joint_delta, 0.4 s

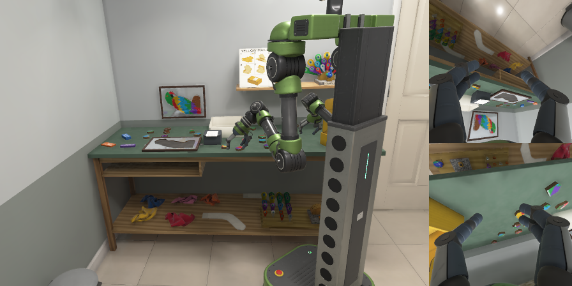R joints 6 -22 139 -38 -109 -63, 362 -324 127, 46 -11 -88, 58 78 21, 64, tips 0 -41 146, 12 40 147, -12 40 147. L joints -20 -16 137 -48 -101 -89, 415 206 151, 41 0 -91, 16 99 7, 72, tips 0 45 145, 12 -44 147, -12 -44 146. Torso joints 636. Base. Camera -741 1168 703, 77 -55 -33, -59 -80 -4

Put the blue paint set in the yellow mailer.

R502498501501502499501t500500500i500500500m500500500 L497499501498499501501t500500500i500500500 B543596560
